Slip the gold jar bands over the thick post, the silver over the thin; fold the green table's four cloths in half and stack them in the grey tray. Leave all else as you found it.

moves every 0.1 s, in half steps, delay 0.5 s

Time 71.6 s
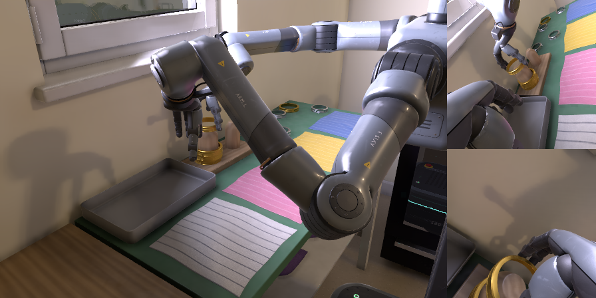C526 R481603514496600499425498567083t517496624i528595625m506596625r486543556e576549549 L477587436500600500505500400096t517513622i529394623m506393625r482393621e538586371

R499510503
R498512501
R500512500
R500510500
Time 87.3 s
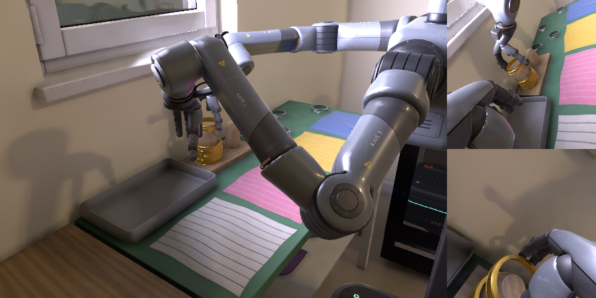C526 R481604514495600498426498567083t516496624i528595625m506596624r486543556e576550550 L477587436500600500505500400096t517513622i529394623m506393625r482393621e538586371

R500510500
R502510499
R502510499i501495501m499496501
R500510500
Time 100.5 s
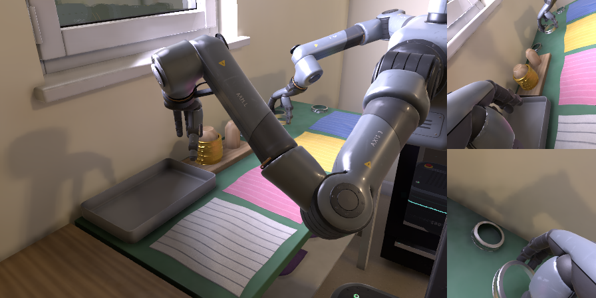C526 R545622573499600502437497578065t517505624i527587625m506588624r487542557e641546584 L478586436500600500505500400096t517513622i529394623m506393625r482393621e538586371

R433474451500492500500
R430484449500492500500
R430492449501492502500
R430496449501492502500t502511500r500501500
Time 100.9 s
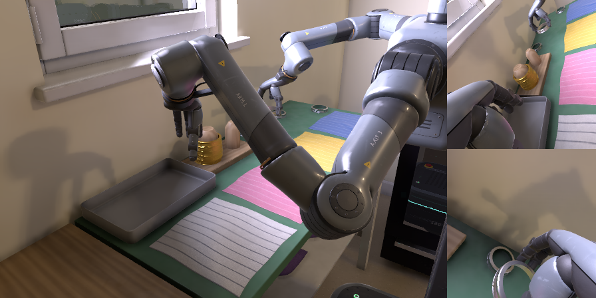C526 R533611563499600502434498575065t517505624i527587625m506588624r487542556e629546584 L477587436500600500505500400096t517513622i529394623m506393625r482393621e538586371

R437500454499492503500
R449508458
R463514466500498500500
R476516475
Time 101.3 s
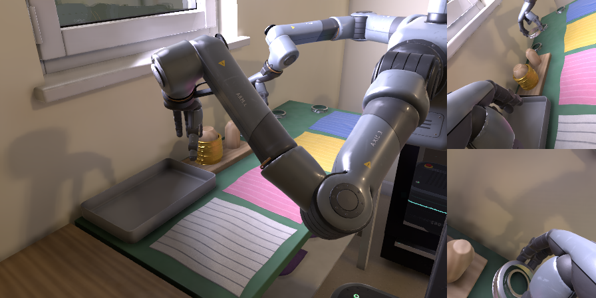C526 R519605552499600502429498571065t517505624i527587625m506588624r487542556e613547580 L477587436500600500505500400096t517513622i529394623m506393625r482393621e538586371

R486512485
hold
hold
hold
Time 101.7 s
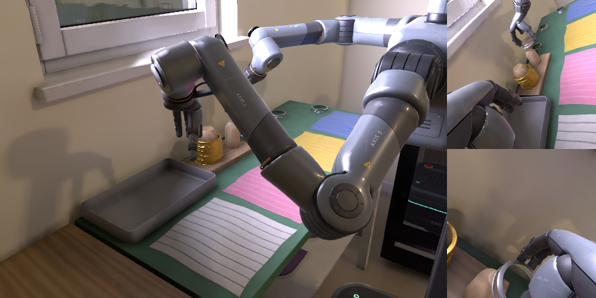C526 R505605542498600502426498567065t518505624i527587625m506588624r486543556e599548573 L477587436500600500505500400096t517513622i529394623m506393625r482393621e538586371

Rt500510500
hold
R500504500
R500510500
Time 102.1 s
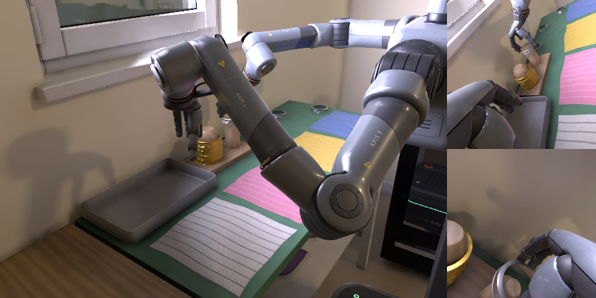C526 R501608538499600502426498567065t518505624i527587625m506588624r486543556e595550570 L477587436500600500505500400096t517513622i529394623m506393625r482393621e538586371

R501512502
R501512502
R500512500
R502510499
R502510499
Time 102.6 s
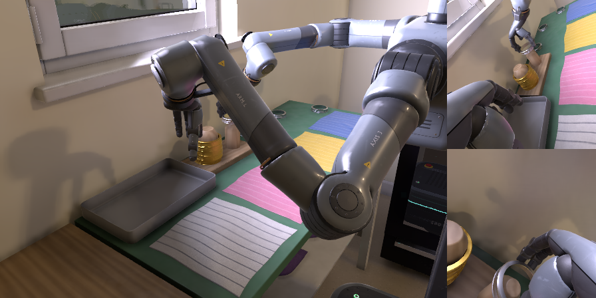C526 R501608538499600502426498567065t518505624i527587625m506588624r486543556e595550570 L477587436500600500505500400096t517513622i529394623m506393625r482393621e538586371

R500510500
R500510500
R500512500
R500512500
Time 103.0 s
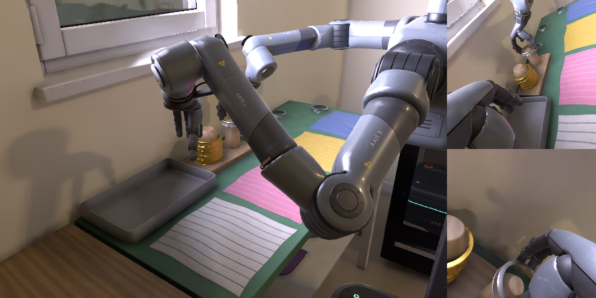C526 R501611538499600502426498567065t518505624i527587625m506588624r486543556e595551570 L477587436500600500505500400096t517513622i529394623m506393625r482393621e538586371

R500510500
R500510500
R501512502
R501512502
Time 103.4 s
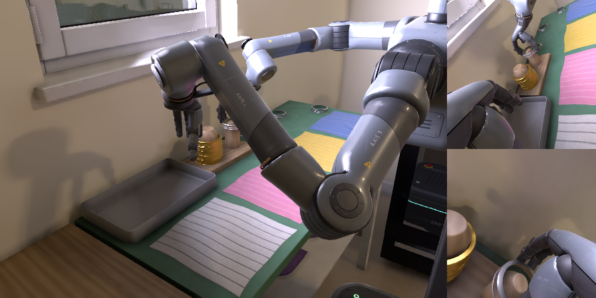C526 R501613538499600501426498567065t518505624i527587625m506588624r486543556e595552570 L477587436500600500505500400096t517513622i529394623m506393625r482393621e538586371

R502510499
R502510499
R500510500t499510500i500495500m500495500
R500512500
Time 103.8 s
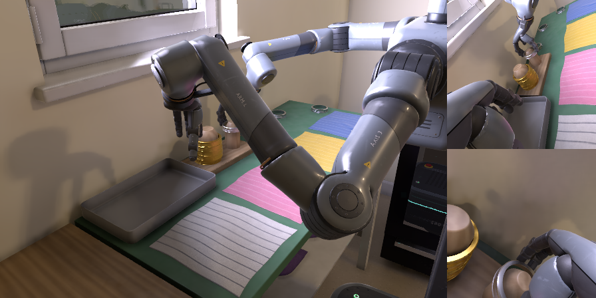C526 R501615538499600502426498567065t518505624i527587625m506588624r486543556e595553569 L477587436500600500505500400096t517513622i529394623m506393625r482393621e538586371

R500512500
R500510500
R500510500
R500510500
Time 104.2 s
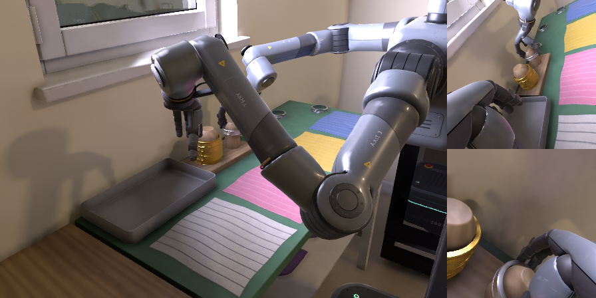C526 R501618538499600502426498567065t518505624i527587625m506588624r486543556e595554569 L477587436500600500505500400096t517513622i529394623m506393625r482393621e538586371

R500510500
R502508499
R502506499
Rt502510500m500494500
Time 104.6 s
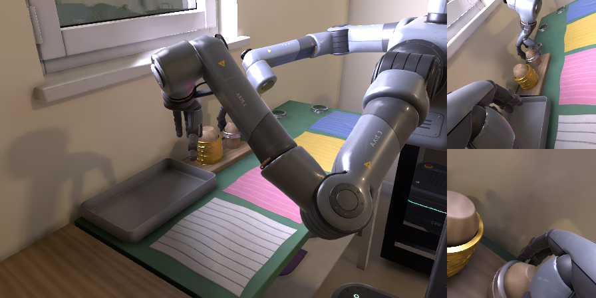C526 R501621538499600502426498567065t516505624i527587625m506588624r486543556e594555569 L477587436500600500505500400096t517513622i529394623m506393625r482393621e538586371

hold
hold
Rt500506500i500497500m500497500
Rt499501500i500499500m500500499
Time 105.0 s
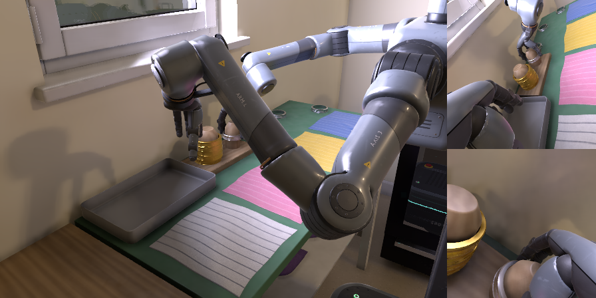C526 R501623538499600502426498567065t516505624i527587625m506588624r486543556e594556569 L477587436500600500505500400096t517513622i529394623m506393625r482393621e538586371

Rt499499500i500501500m500501500
Rt500499500i500502500m500502500
Rt500498500i500502500m500502500
Rt500497500i500503500m500503500
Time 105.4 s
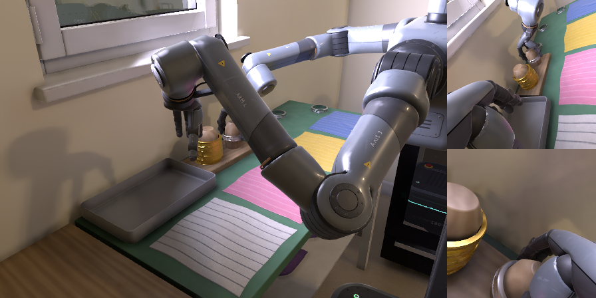C526 R501623538499600502426498567065t517505624i527587625m506588625r486543556e594556569 L477587436500600500505500400096t517513622i529394623m506393625r482393621e538586371

Rt500492500i501509500m500508500r500499503
Rt500492500i501509500m500508500r500498506
Rr500497507
Rr500499506
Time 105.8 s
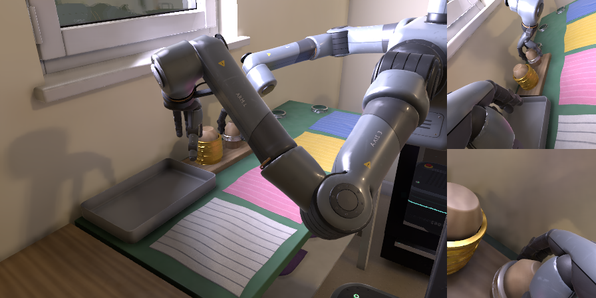C526 R501623538499600502426498567069t517503624i527588625m506589625r486543556e594556569 L477587436500600500505500400096t517513622i529394623m506393625r482393621e538586371

Rr500500504
Rr500500503
hold
hold
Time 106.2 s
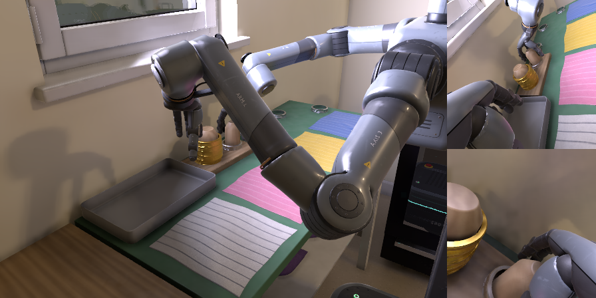C526 R501623538499600502426498567083t516496624i528596625m506597625r487542559e594556569 L477587436500600500505500400096t517513622i529394623m506393625r482393621e538586371

R500484500
R500466500
R500448500
R502436503
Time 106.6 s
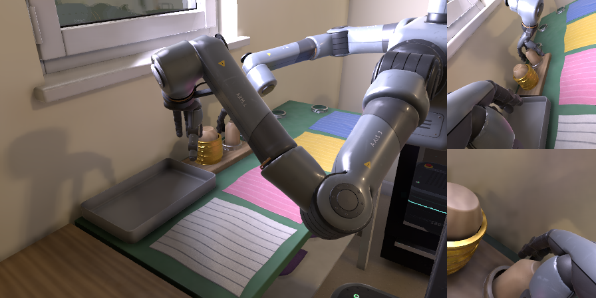C526 R501623538499600502426498567087t516494624i528598625m506599625r487540566e594556569 L477587436500600500505500400096t517513622i529394623m506393625r482393621e538586371

R513438513500502500500e519480516
R528448527500506500500e529480522
R548474546500512500500e546484531
R562492561500514500500
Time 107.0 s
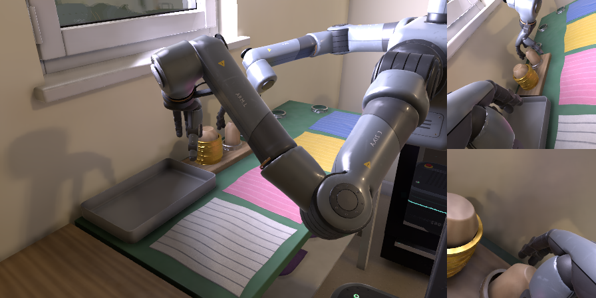C526 R501618538499600502426498567087t516494624i528598625m506599625r487540566e594555569 L477587436500600500505500400096t517513622i529394623m506393625r482393621e538586371

R571504567499516498500
R571506567499516498500
R571508567500516500500
R571506567500516500500
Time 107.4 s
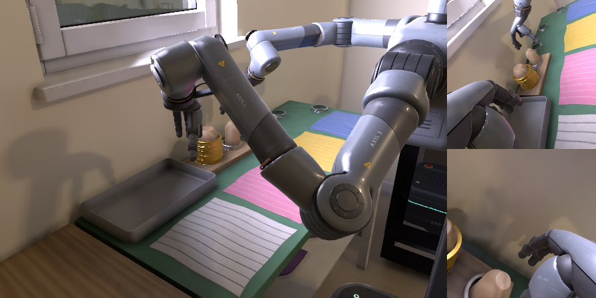C526 R506606542498600502428497569087t516494624i528598625m506599625r487540566e598549572 L477587436500600500505500400096t517513622i529394623m506393625r482393621e538586371

R571506567501514497500
R569506568501514497500
R569508568500514500500
R569512568500512500500
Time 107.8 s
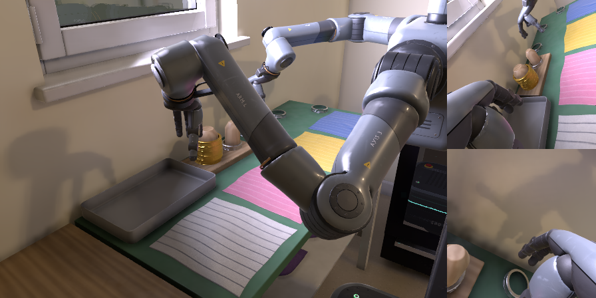C526 R521607557498600502437498577087t516494624i528598625m506599625r487540566e613547580 L477587436500600500505500400096t517513622i529394623m506393625r482393621e538586371

R569514568499510498500
R567514569499512498500
R567514569500512500500
R568514567500510500500
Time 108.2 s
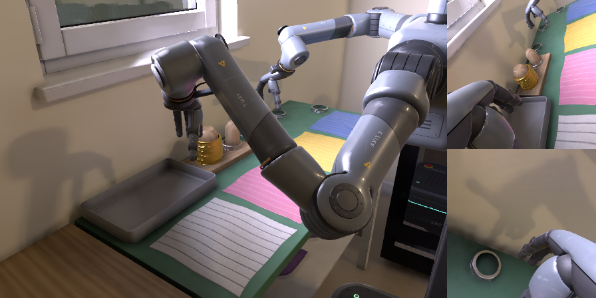C526 R537608572499600502446497584087t516494624i528598625m506599625r487540566e630544584 L477587436500600500505500400096t517513622i529394623m506393625r482393621e538586371

R569512568500510500500
R569512568500512500500
R569514568500512500500
R569514568502512499500
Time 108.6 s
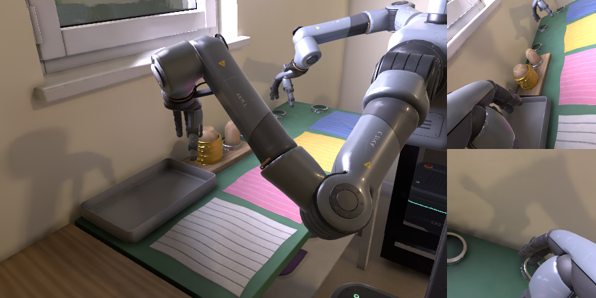C526 R552611588499600502454498589087t516494624i528598625m506599625r487540566e647540583 L477587436500600500505500400096t517513622i529394623m506393625r482393621e538586371

R567514569502512499500
R567514569500510500500
R570514570500510500500
R570512570500512500500
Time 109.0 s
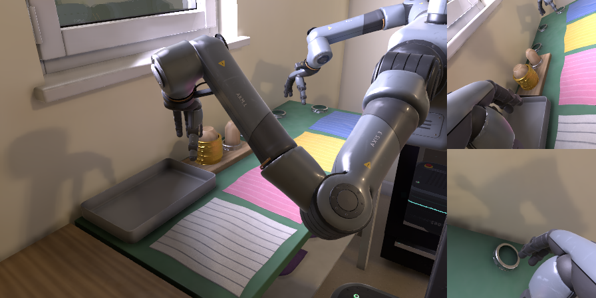C526 R567614603499600502461498592087t516494624i528598625m506599625r487540566e660535580 L478587436500600500505500400096t517513622i529394623m506393625r482393621e538586371

R568512567500512500500
R563516562500510500500
R546528549500506500500
R527538533500504500500
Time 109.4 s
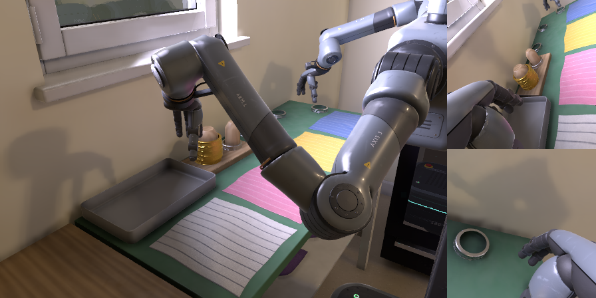C526 R582617618499600502469497595087t516494624i528598625m506599625r487540566e668532576 L477587436500600500505500400096t517513622i529394623m506393625r482393621e538586371

R513538518
R503530510
R502516503
R500504500
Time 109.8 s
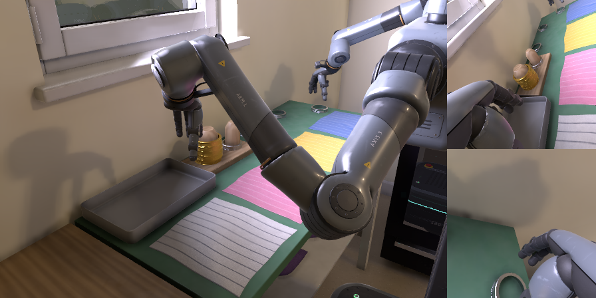C526 R597621632499600502477498597087t516494624i528598625m506599625r487540566e672529573 L478586436500600500505500400096t517513622i529394623m506393625r482393621e538586371

hold
hold
R500508500
R500516500
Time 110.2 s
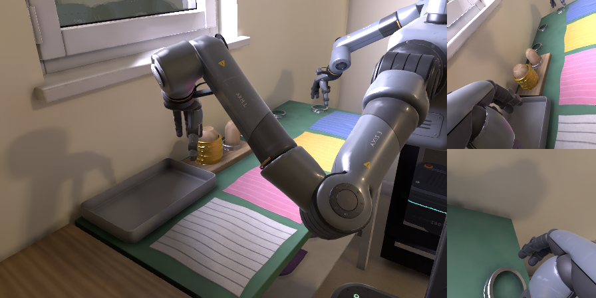C526 R599628636500600502477498597087t516494624i528598625m506599625r487540566e671533575 L477587436500600500505500400096t517513622i529394623m506393625r482393621e538586371

R501522502
R499526503
R498524501
R500520500
R500516500
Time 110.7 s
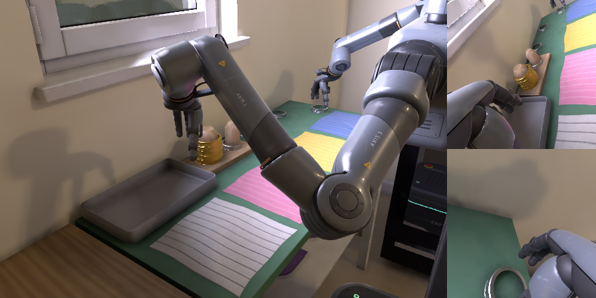C526 R599629636499600502477498597087t516494624i528598625m506599625r487540566e671533575 L477587436500600500505500400096t517513622i529394623m506393625r482393621e538586371

R501512502
hold
hold
hold
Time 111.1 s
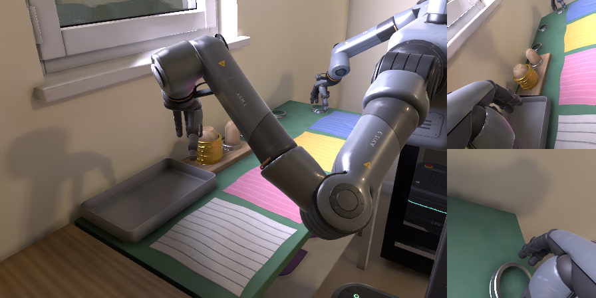C526 R599634637500600502477498597087t516494624i528598625m506599625r487540566e669536577 L477587436500600500505500400096t517513622i529394623m506393625r482393621e538586371

Rt500505500i499494500m500494500
Rt500511500i499489500m500489500
Rt500511500i499488500m500488500
Rt500510500i499489500m500488500
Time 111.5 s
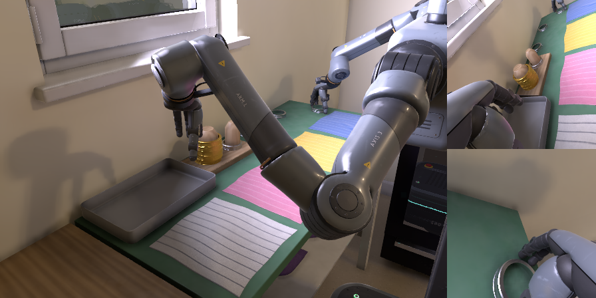C526 R599637637500600502478498597087t516494624i528598625m506599625r487540566e668537577 L477587436500600500505500400096t517513622i529394623m506393625r482393621e538586371

Rt500502500i500495500m500495500
Rt500503500i501500500m500500499
Rt501509500i500499500m500499499r500500498
Rt501513500i500497500m500497499r500500497
Rt501511500
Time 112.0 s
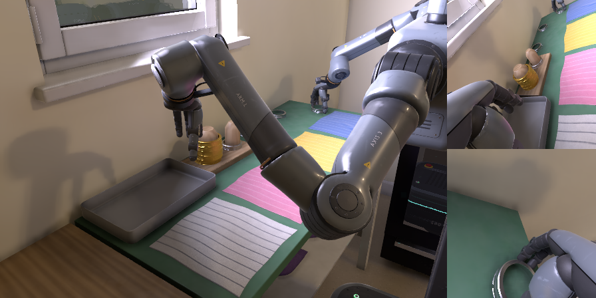C526 R599637637499600502478498597069t517503624i527588625m506589625r487540566e668537577 L477587436500600500505500400096t517513622i529394623m506393625r482393621e538586371

Rt500511500i500493500m500493500r500500497
Rr500500497
hold
Rt501511500r500500497
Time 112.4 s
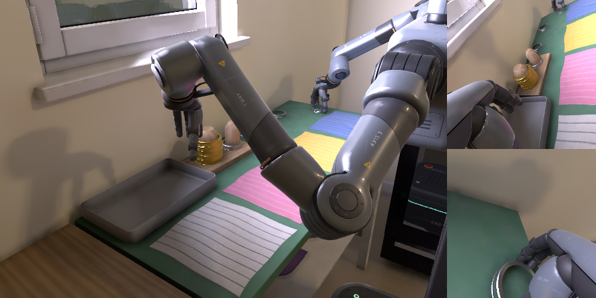C526 R599637637499600502478498597067t517504624i527587625m506588624r487540566e668537577 L477587436500600500505500400096t517513622i529394623m506393625r482393621e538586371

R500492500
R500478500
R499460498r500501498
R498446497
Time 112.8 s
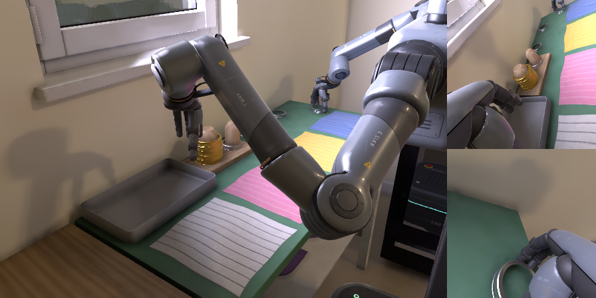C526 R599637637499600502478498597065t516505623i527587625m506587624r487540562e668537577 L477587436500600500505500400096t517513622i529394623m506393625r482393621e538586371

R486444485500498500500
R470450469500494500500r500501499
R453462453500492500500
R443474441500490500500
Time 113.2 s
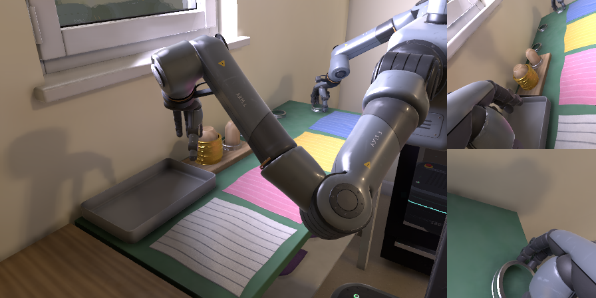C526 R599635637499600502478498597065t517505623i527587625m506587625r487540559e669536577 L477587436500600500505500400096t517513622i529394623m506393625r482393621e538586371

R439480437500488500500
R436482436499488498500
R438480435499488498500e475504513
R438480435500488500500
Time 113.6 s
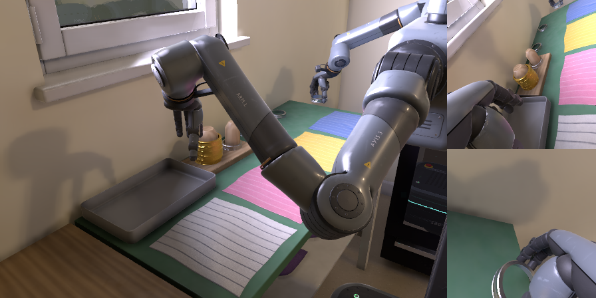C526 R595623633499600503475497597065t517505623i527586625m506587625r487541558e671531574 L478586436500600500505500400096t517513622i529394623m506393625r482393621e538586371

R438480435500488500500
R438482435498488501500
R436480436498488501500
R438480435500490500500
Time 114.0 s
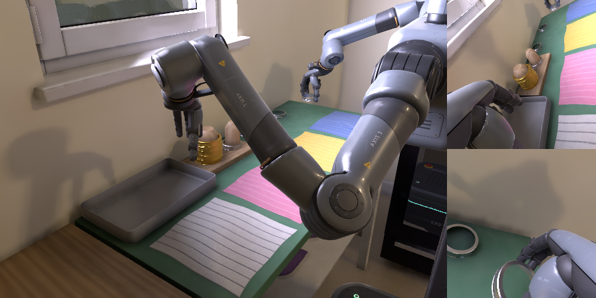C526 R582618620499600503468497595065t517505623i527586625m506587625r487542557e669532576 L477587436500600500505500400096t517513622i529394623m506393625r482393621e538586371

R439480437500490500500
R438482435500488500500
R436484436500488500500
R436486436500488500500
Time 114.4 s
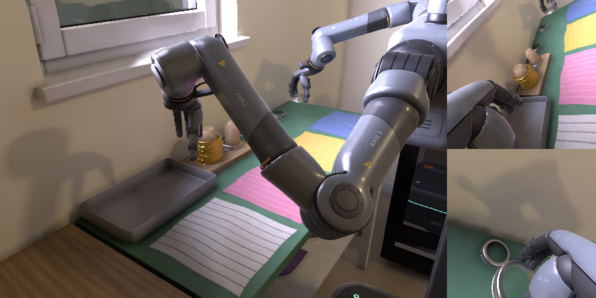C526 R568614605499600502459497591065t517505623i527586625m506587625r487542557e663534579 L477587436500600500505500400096t517513622i529394623m506393625r482393621e538586371

R436488436500488500500e432516508
R436492436500486500500e428512504
R433494435500486500500
R433494435500488500500
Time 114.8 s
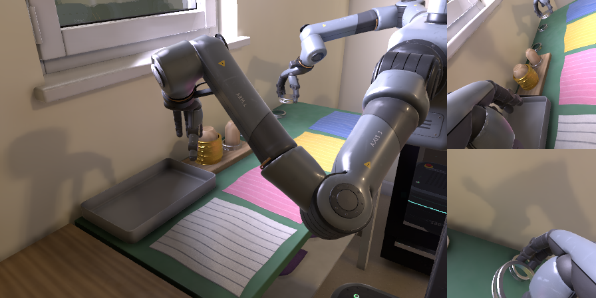C526 R554609591499600502451497587065t517505623i527586625m506587625r487542557e653538582 L477587436500600500505500400096t517513622i529394623m506393625r482393621e538586371

R434494437500488500500
R434494437499486503500
R436494436499486503500
R436492436500488500500
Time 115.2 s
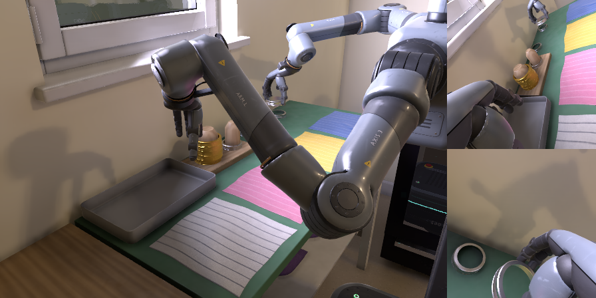C526 R540607576499600502443498582065t517505623i527586625m506587625r487542557e638542584 L477586436500600500505500400096t517513622i529394623m506393625r482393621e538586371

R434494437500488500500
R434494437501486502500
R442498442501488502500
R451508450500492500500
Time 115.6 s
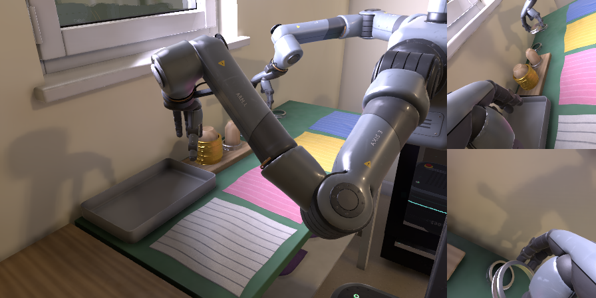C526 R525606562499600502435498576065t517505623i527586625m506587625r487542557e622546582 L477587436500600500505500400096t517513622i529394623m506393625r482393621e538586371

R463514462
R476516472
R488512484499500503500
hold
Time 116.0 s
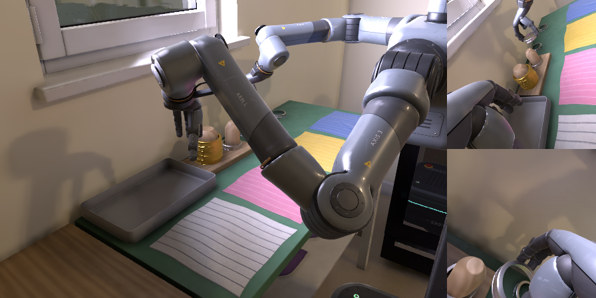C526 R510604548499600502428498570065t517505623i527586625m506587625r487542557e606547577 L477587436500600500505500400096t517513622i529394623m506393625r482393621e538586371

R500500500
hold
hold
R500502500
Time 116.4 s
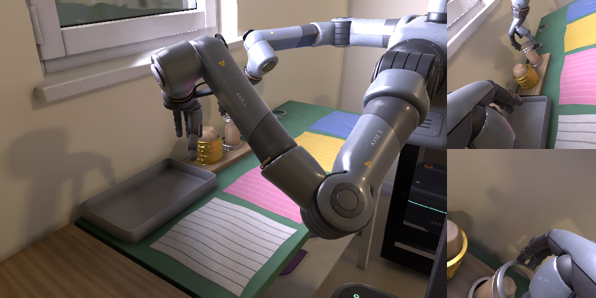C526 R502607539499600502426498567065t517505623i527586625m506587625r487542557e596549571 L477587436500600500505500400096t517513622i529394623m506393625r482393621e538586371

R500506500
R500510500
R503512501
R502512499
R500512500
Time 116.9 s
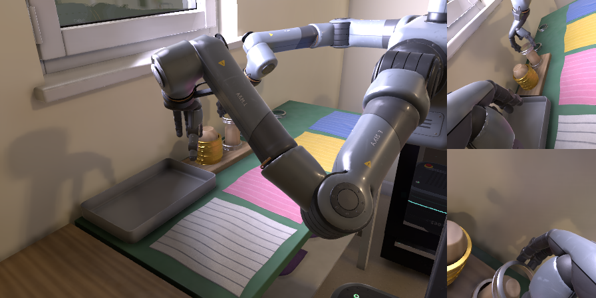C526 R501607538498600501426498567065t517505623i527586625m506587625r487542557e595550570 L477587436500600500505500400096t517513622i529394623m506393625r482393621e538586371

R500512500
R500510500
R500510500
R500510500
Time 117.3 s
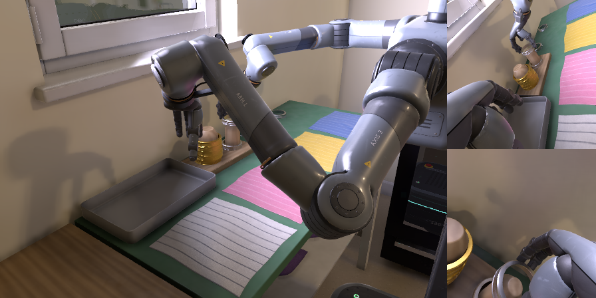C526 R501609538498600501426498567065t517505623i527586625m506587625r487542557e595551570 L477587436500600500505500400096t517513622i529394623m506393625r482393621e538586371

R500510500
R500510500
R500512500
R502512499
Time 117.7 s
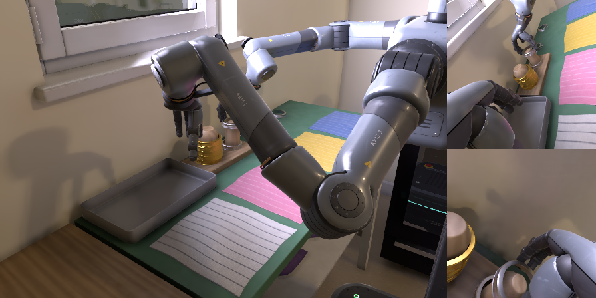C526 R501612538498600501426498567065t517505623i527586625m506587625r487542557e595552570 L477587436500600500505500400096t517513622i529394623m506393625r482393621e538586371

R503510501t500511500i500494500r500501499
R501510502
R500512500
R500512500
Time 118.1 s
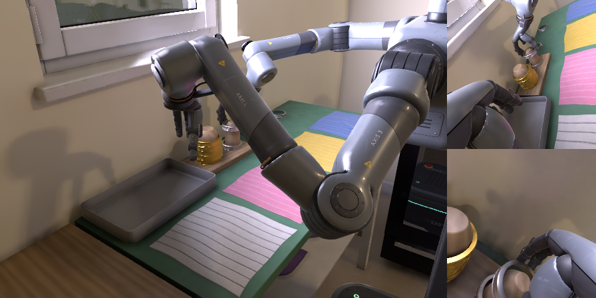C526 R501614538498600501426498567065t517505623i527586625m506587625r487542557e595553570 L477587436500600500505500400096t517513622i529394623m506393625r482393621e538586371

R500510500
R500510500
R500510500
R500510500
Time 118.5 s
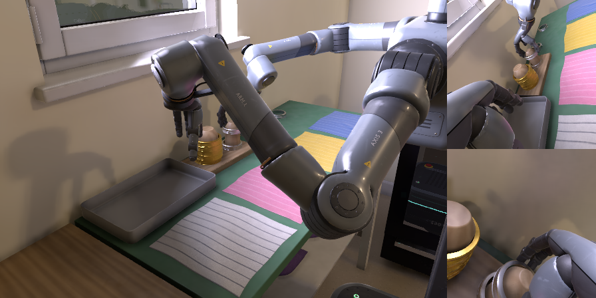C526 R501617538498600501426498567065t516505623i527586625m506587625r486543556e595554569 L477587436500600500505500400096t517513622i529394623m506393625r482393621e538586371

R500510500
R502512499
R502510499
R500506500
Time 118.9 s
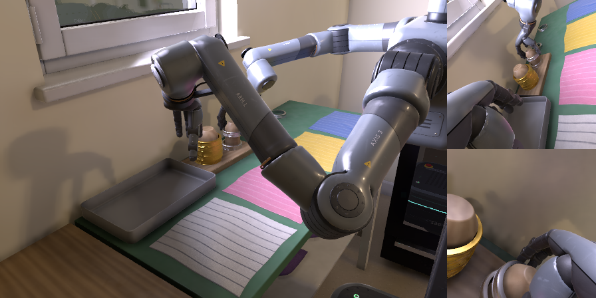C526 R501620538498600501426498567065t516505623i527586625m506587625r486543556e595555569 L477587436500600500505500400096t517513622i529394623m506393625r482393621e538586371

R500504500
hold
hold
Rt500509500i500495500m500495499
